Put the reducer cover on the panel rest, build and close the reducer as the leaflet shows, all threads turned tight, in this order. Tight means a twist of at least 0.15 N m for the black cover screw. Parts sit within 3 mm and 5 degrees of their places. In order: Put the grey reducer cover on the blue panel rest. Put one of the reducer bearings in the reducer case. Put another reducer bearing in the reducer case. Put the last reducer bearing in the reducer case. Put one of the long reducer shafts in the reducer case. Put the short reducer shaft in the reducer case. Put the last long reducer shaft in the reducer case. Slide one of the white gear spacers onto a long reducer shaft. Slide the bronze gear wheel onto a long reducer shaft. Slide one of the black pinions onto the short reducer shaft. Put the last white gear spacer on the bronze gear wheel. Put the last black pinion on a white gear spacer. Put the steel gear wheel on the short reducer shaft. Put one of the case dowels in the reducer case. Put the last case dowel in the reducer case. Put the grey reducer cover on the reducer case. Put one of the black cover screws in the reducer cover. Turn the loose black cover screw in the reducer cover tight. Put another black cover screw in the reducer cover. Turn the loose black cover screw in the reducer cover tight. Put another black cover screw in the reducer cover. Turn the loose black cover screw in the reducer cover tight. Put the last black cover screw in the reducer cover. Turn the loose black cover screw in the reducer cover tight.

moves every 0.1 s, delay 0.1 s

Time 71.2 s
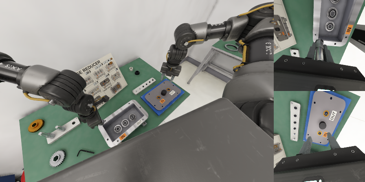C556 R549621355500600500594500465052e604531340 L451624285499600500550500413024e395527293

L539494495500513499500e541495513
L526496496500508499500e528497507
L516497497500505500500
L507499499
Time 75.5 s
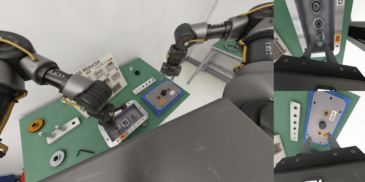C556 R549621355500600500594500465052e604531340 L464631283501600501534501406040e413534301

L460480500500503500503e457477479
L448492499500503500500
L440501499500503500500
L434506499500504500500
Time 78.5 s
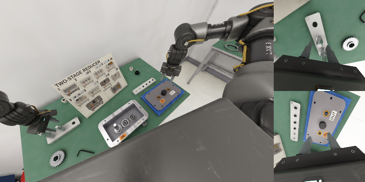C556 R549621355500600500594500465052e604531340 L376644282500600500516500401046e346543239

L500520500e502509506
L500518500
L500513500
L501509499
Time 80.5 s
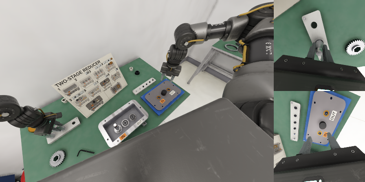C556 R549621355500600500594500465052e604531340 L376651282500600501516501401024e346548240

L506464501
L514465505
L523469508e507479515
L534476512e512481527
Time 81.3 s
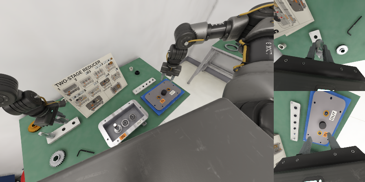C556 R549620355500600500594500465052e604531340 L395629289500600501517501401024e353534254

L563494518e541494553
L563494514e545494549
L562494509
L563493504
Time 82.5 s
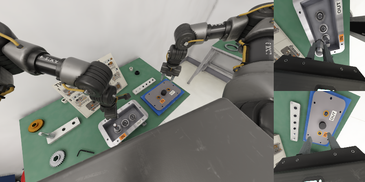C556 R549621355500600500594500465052e604531340 L470623294500600501516501401024e415529300

L516498497
L507498499
hold
L500499500
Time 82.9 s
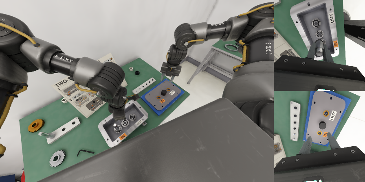C556 R549621355500600500594500465052e604531340 L478622293500600501516501401024e423528302

L500499500
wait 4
L499504500
L499510499
L500519499
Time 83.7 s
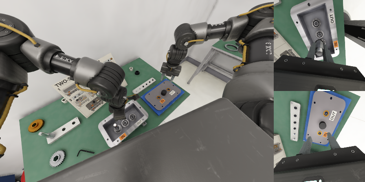C556 R549621355500600500594500465052e604531340 L478623293500600501516501401024e423529302

L500528499
L499534499
L499537499
L500535500500500500500
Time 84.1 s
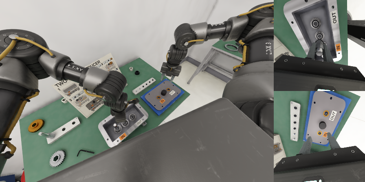C556 R549621355500600500594500465052e604531340 L478634293500600500517500401024e424538304

L500532500
L500525499
L500519499
L500513500
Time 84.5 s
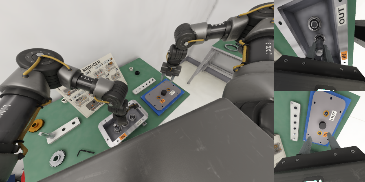C556 R549621355500600500594500465052e604531340 L478647292500600500516500401024e425550304

L500510500
L499507500
L499504500
hold
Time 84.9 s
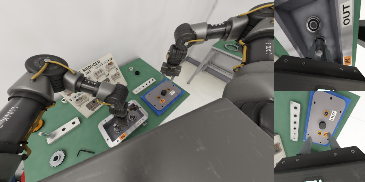C556 R549621355500600500594500465052e604531340 L478652293500600500516500401024e425554304

hold
L500501500500500500516
hold
hold
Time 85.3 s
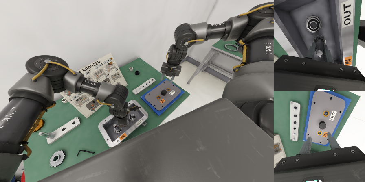C556 R549621355500600500594500465052e604531340 L478653293500600500517500401032e425555304

hold
L500499499
Le502497500
hold
hold
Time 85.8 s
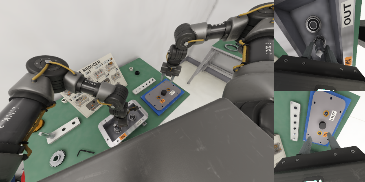C556 R549621355500600500594500465052e604531340 L478653292500600500516500401040e425555304

hold
L500496500
L500491500
L500484500
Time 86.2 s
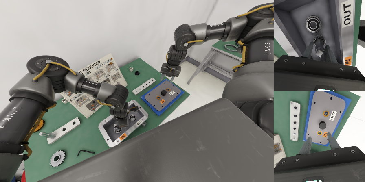C556 R549622355500600500594500465052e604531340 L478653292500600500516500401040e426555304

L500477500
L498468500
L495463499
L488464497e487466496
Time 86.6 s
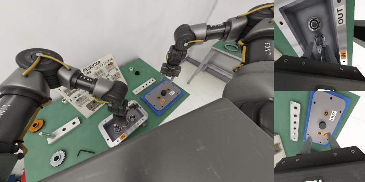C556 R549622355500600500594500465052e604531340 L477644293500600500517500401040e424547304

L480469496
L468477494
L458484493499500500503
L447493490
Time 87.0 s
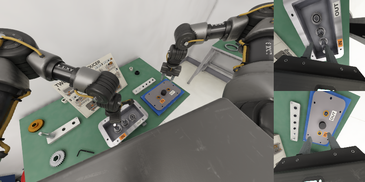C556 R549621355500600500594500465052e604531340 L470630291500600501517501401040e416535302

L440498489
L437502488
L436502488e436500464
L437502488e437499458
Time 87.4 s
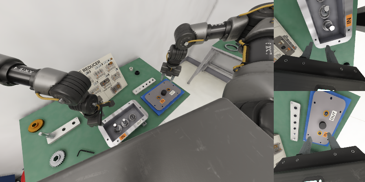C556 R549621355500600500594500465052e604531340 L447628287501600500517500401043e392533292

L436501489e439500451
L437502488500499501500e444503447
L436502488e447504441
L437502488e453504437
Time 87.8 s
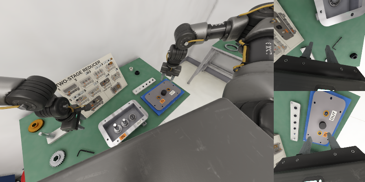C556 R549621355500600500594500465052e604531340 L420629282501600500517500401043e366534273

L437501489500500500503e459503434
L437502488e467503435
L437502489
L440502489
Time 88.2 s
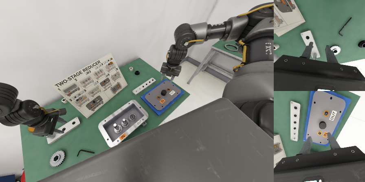C556 R549621355500600500594500465052e604531340 L398630278501600500517500402043e349536246

L443501490
L452501491
L463501493
L474500496
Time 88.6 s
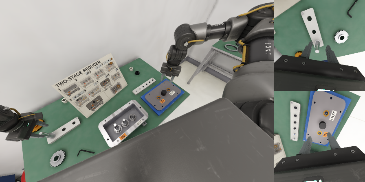C556 R549621355500600500594500465052e604531340 L371631273501600500517499402046e343539225

L484500497
L492500499
hold
hold
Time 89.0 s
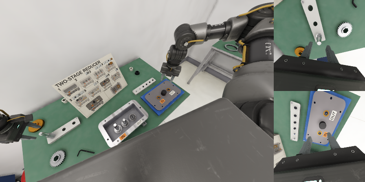C556 R549621355500600500594500465052e604531340 L363631272501600500517500401046e342539220

hold
hold
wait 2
L500503500
L500508500
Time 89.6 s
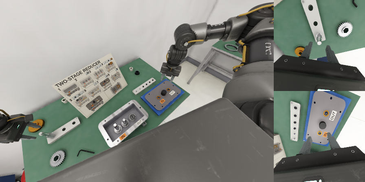C556 R549621355500600500594500465052e604531340 L363631272500600500517500401046e342539220

L500514500501500501500
L501520500
L500523500e500508505
L500525500e500508506
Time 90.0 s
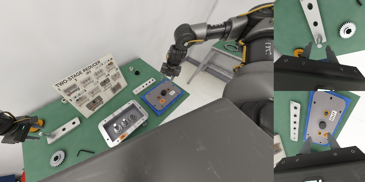C556 R549621355500600500594500465052e604531340 L363638272500600500517500401046e342542221

L500525500
L500525500
L500523500
L500521500
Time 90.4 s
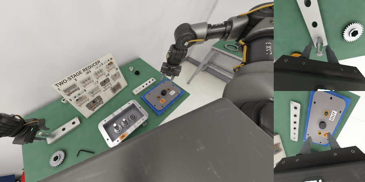C556 R549621355500600500594500465052e604531340 L363648272500600500517500401046e342546224

L500516500e501513502
L500509499e500510498
L500504499e500506498
Le500502499
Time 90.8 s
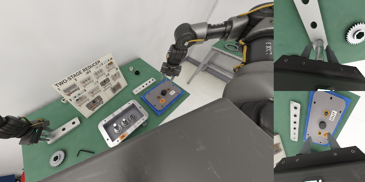C556 R549621355500600500594500465052e604531340 L363654272500600500517500401046e342551225

hold
L500499500500500500460
L500500500500500500460
L500500500500500500460
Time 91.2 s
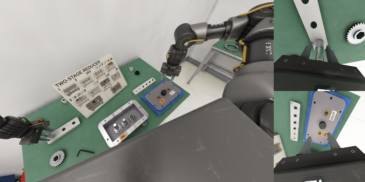C556 R549621355500600500594500465052e604531340 L363654272500600501517501401046e342551225

hold
L500500500500500500470
hold
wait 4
L500496500
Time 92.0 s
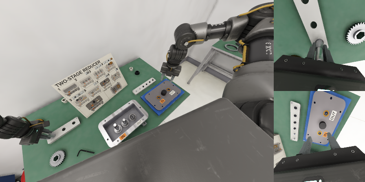C556 R549621355500600500594500465052e604531340 L363654272500600501517501401024e342551225

L500491500
L500483500
L501476500
L503468501
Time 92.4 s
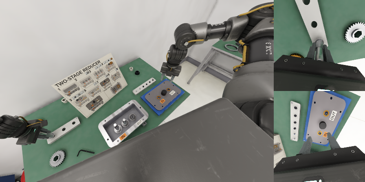C556 R549621355500600500594500465052e604531340 L363650272500600501517501402024e342550224

L507464502
L514465504
L523470505499499500500
L534476508
